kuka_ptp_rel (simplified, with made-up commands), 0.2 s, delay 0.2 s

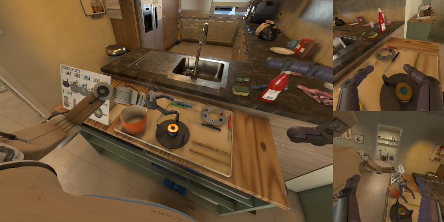R joints 121 66 -108 130 5 31 -172, 289 -79 487, -6 100 -7, 99 7 13, 126, tips 0 -74 146, 0 74 147. L joints 33 40 -21 100 -56 -4 138, 502 162 191, 50 -76 -40, -85 -52 -8, 68, tips 0 43 146, 0 -42 147. Torso joints 534. Base. Head 22 45. Camera 95 28 586, 65 27 -71, 38 -93 0

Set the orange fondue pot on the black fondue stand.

R: PTP_REL {A1 -0.03, A2 0.03, A3 -0.02, A4 -0.05, A5 0.01, A6 0.08, A7 -0.02}
L: PTP_REL {A1 0.05, A2 -0.04, A3 -0.04, A4 -0.04, A5 -0.01, A6 -0.03, A7 -0.01}
L: GRIP(67.8)
SET_base({forward -8.7, left 10.1, turn_left 6.25})
